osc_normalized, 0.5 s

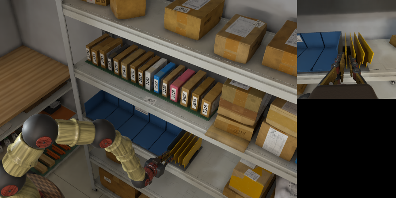R 738 -242 85, 94 1 -34, 1 -100 0, 12. Base. Camera -233 -797 1483, 61 43 -67, 58 -81 0

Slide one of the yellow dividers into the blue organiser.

[0.039, 0.000, 0.003, 0.003, 0.004, 0.001, 1.00, 0.000, 0.000, 0.000]
